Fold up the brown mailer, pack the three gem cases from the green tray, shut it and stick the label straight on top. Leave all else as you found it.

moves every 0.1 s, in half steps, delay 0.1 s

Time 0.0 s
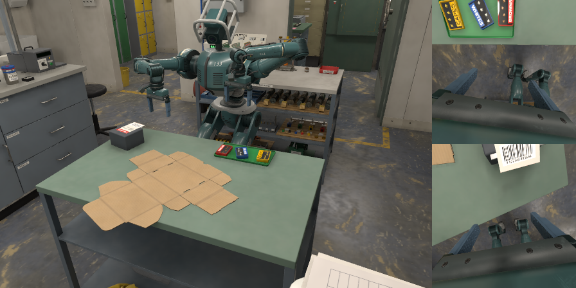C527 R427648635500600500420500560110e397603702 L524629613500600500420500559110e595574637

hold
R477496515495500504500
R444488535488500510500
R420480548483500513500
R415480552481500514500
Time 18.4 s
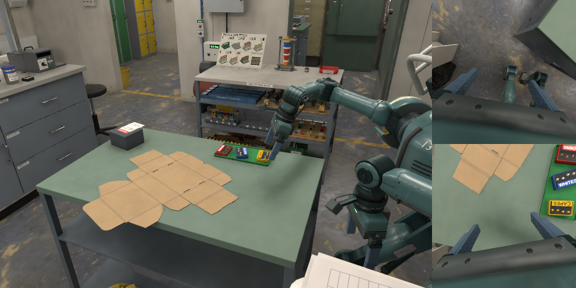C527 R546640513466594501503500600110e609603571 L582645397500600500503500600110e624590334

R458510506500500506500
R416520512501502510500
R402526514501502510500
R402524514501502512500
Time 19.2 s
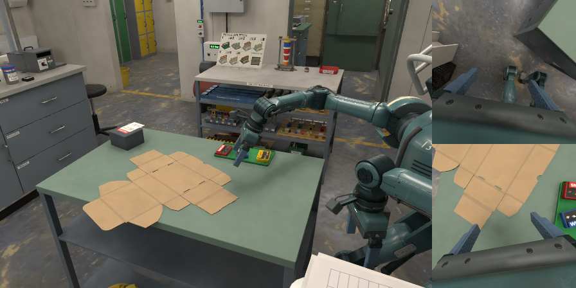C527 R511650518452588502506500600110e598609559 L582645397500600500503500600110e624589334

R412546513502502514500
R414552512500502515500
R416556512500502515500
R424552512501502512500
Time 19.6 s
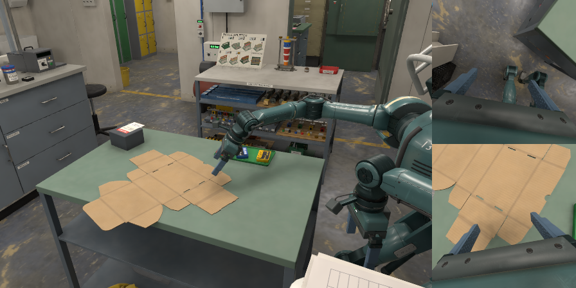C527 R492661521444583504507500600110e591616548 L582645397500600500503500600110e624589334

R454530507
R484510503501500504500
R498500501
hold
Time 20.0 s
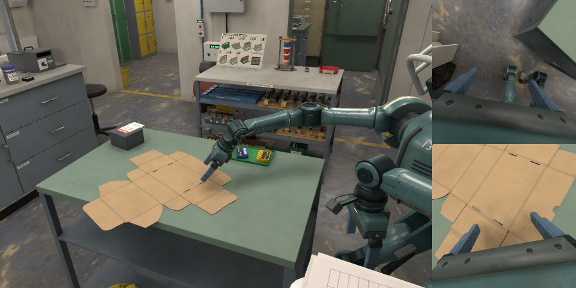C527 R486665522442581505508500600110e589618543 L582645397500600500503500600110e624589334

hold
hold
R498500499
hold
hold
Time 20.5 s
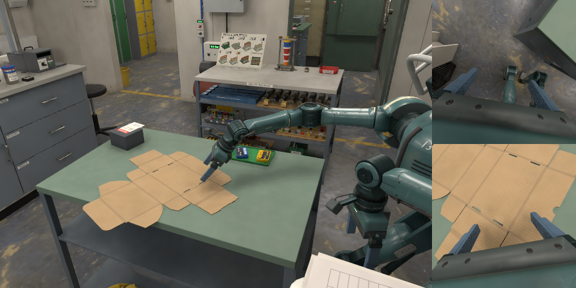C527 R486665522441581505508500600110e589618543 L582645397500600500503500600110e624589334

hold
R512528513500478500500
R522554525500458500500 L500502500
R517552522498468501500
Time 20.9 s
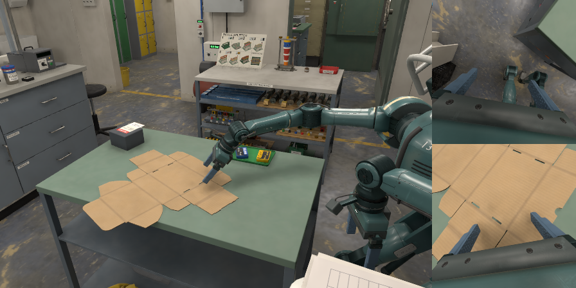C527 R488671524442581495492500600110e592622548 L582645397500600500503500600110e624590334

R509534502499490498500
R524522468501504483500
R548524436504510470500
R563524415502512477500
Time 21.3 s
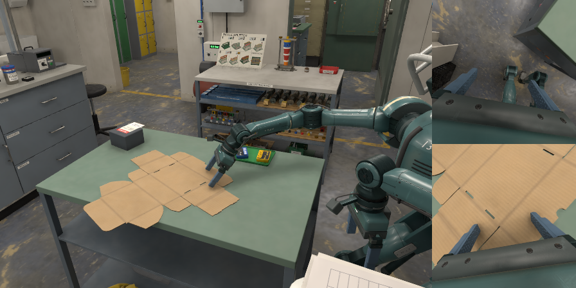C527 R493673519449586495491500600110e591621547 L583645397500600500503500600110e624590334

R568524412501514487500
R569522413500516492500
R568522412500516494500
R568524412499516496500
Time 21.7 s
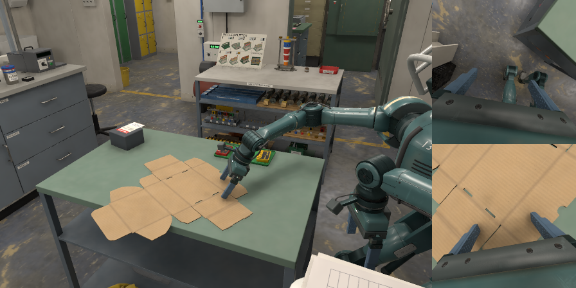C527 R507673501452588501502500600110e591619547 L583645397500600500503500600110e624590334

R568524410499514496500
R568524410498514494500
R567524408498516494500
R567524408498516494500
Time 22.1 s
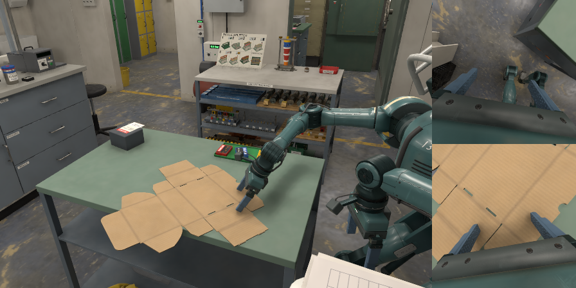C527 R520673482452587506513500599110e588619540 L583645397500600500503500600110e624590334

R565524408498516494500
R560524414498514492500
R554524422496514485500
R540526443489514463500
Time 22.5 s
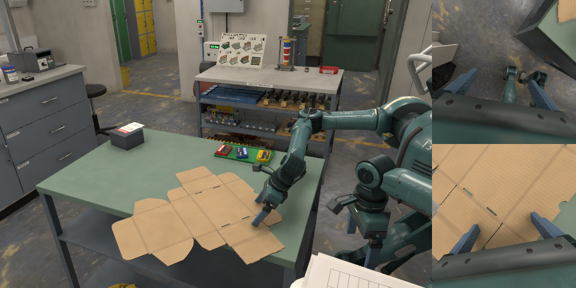C527 R532673464456589511523500597110e585619527 L583645397500600500503500600110e624590334

R527528463485510448500
R519526478486506460500
hold
hold
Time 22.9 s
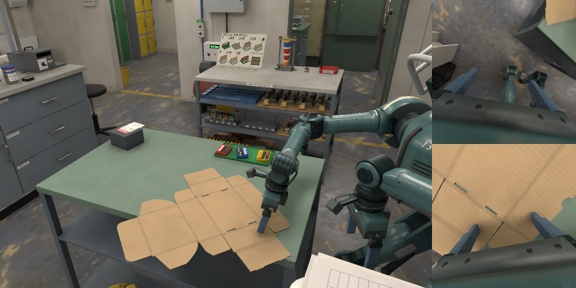C527 R535674460479597506528500596110e584620521 L583645397500600500503500600110e624590334

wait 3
L498502499
hold
hold
R507522494
hold
hold
R507502494
R499484496498500499500
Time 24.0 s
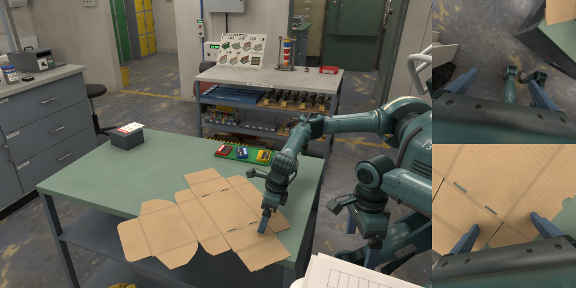C527 R536674460480598506528500596110e584620521 L582645397500600500503500600110e624590334

R459480510501500512500 L500500500
R421484521505498524500
R405494525506494527500
R403494526506494529500
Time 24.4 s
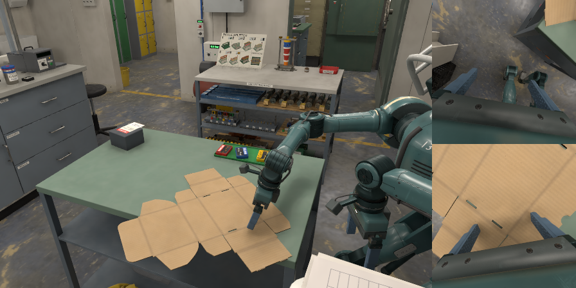C527 R522671463466594508525501597110e584618519 L582645397500600500503500600110e624590334

R403492526506494529500
R405492523508494529500
R415494523508494527500
R430498518505494524500
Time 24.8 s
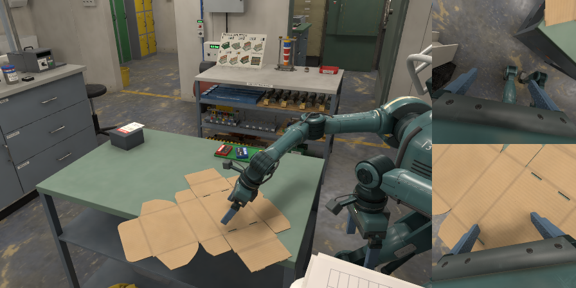C527 R502670468448585511521500598110e584618515 L582645397500600500503500600110e624590334

R457510510502498514500
R484522503502500506500
R496530501
R506530498500504500500
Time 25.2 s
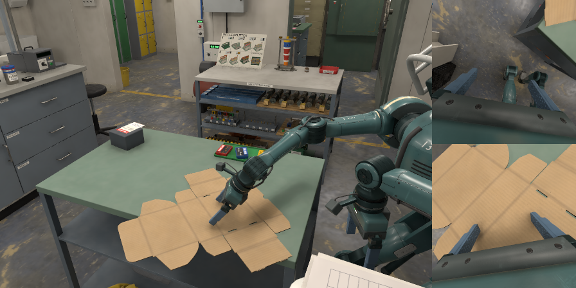C527 R496673470442581512520500598110e584620512 L582645397500600500503500600110e624590334

R538524489499522496500
R579526477495542491500
R601526469495550489500
R605526467495552491500
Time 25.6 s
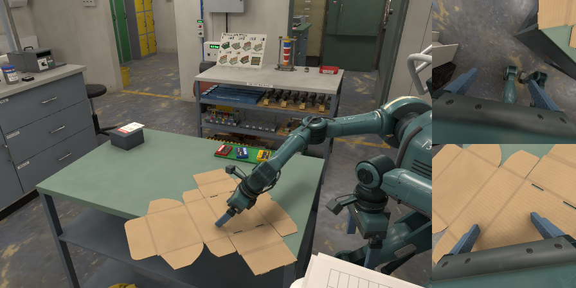C527 R508673467447581525543500590110e584619510 L582645397500600500503500600110e624590334

R598526472494550493500
R588526474491544492500
R561528482482530482500
R536530488471516471500
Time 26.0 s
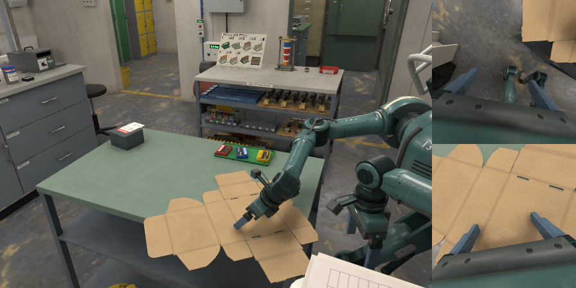C527 R524673462459584537566500575109e584619506 L583645397500600500503500600110e624590334

R523530493459512460500
R522528491456512456500
R517512493469508472500
R511490495
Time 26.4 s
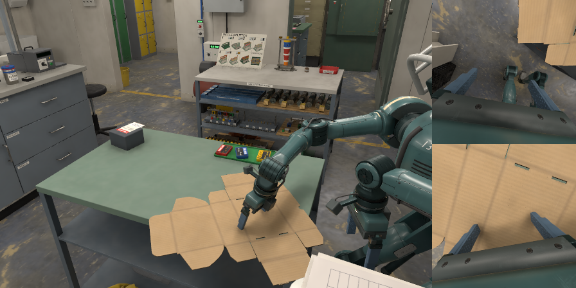C527 R527674461484597517570499571110e584621510 L582645397500600500503500600110e624590334

R505454496
R502426499498502499500e498470501
R500448500
R500484500
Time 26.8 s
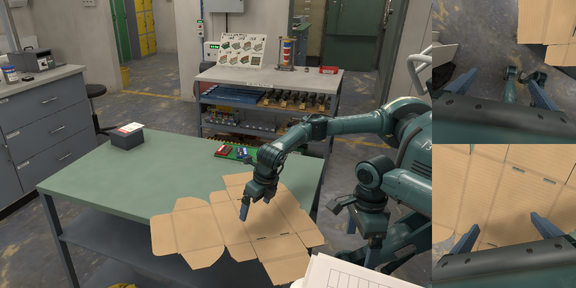C527 R528663461486598515571500570110e584616510 L582645397500600500503500600110e624590334

R500498500
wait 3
R500502500
L502500501
hold
